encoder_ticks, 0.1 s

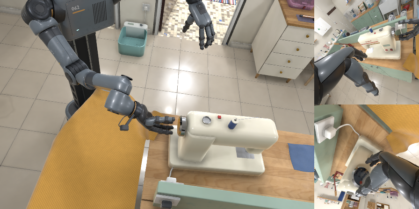R joints 48 -1 6 78 36 -77 156, 776 -43 237, 71 70 7, -7 17 -98, 90, tips 17 -7 123, 28 99 125, 6 100 125, -17 100 121. L joints 61 71 -25 117 71 -97 50, 572 235 390, 0 0 -100, -100 0 0, 96, tips 17 13 122, 29 -106 123, 6 -107 125, -18 -107 121. Torso joints 727. Camera 1069 -440 1008, -41 43 -80, 62 78 10
2594,2038,2121,2934,2459,1171,3825,90,17,-7,123,28,99,125,6,100,125,-17,100,121,2742,2855,1760,3374,2861,942,2620,96,17,13,122,29,-106,123,6,-107,125,-18,-107,121,727

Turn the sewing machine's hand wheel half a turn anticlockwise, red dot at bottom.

2631,2043,2099,2866,2467,1217,3833,68,17,6,123,27,88,125,6,88,125,-16,88,121,2740,2856,1761,3376,2861,943,2620,96,17,13,122,29,-106,123,6,-107,125,-18,-107,121,728
